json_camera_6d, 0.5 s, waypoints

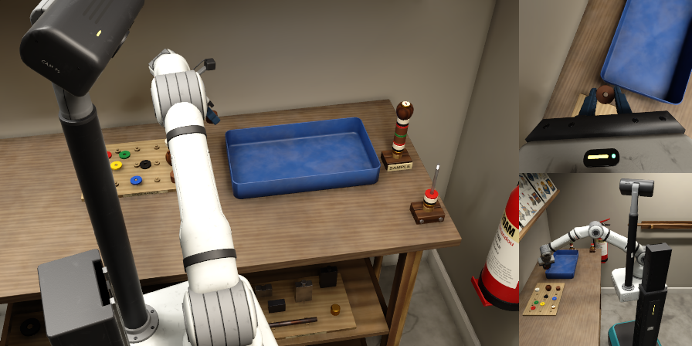R -131 -156 1645, 43 46 78, 53 57 -63, 31. Base. Camera 1138, -2 -74 -68
{"arm": {"position": [-0.131, -0.156, 1.645], "rotation": [0.730, -0.683, 0.003, 0.534, 0.568, -0.626], "gripper": 0.031}, "base": [0.000, 0.000, 0.000]}

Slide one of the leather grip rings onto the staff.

{"arm": {"position": [0.052, -0.122, 1.566], "rotation": [0.831, -0.531, -0.163, 0.276, 0.650, -0.708], "gripper": 0.000}, "base": [0.000, 0.000, 0.000]}
